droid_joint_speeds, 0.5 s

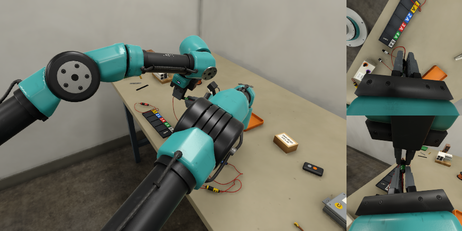R joints 1 71 44 71 83 49, 800 -40 131, 0 100 -1, 95 0 30, 9. L joints -25 72 44 -36 85 -55, 796 6 157, 1 35 -94, 100 0 1, 11. Camera 165 -393 600, 67 45 -59, 54 -84 -4

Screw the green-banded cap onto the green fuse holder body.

[0.00, -0.06, 0.13, 0.00, -0.01, 1.96, 1.00, 0.00, 0.00, 0.00, 0.00, 0.00, 0.00, 1.00]
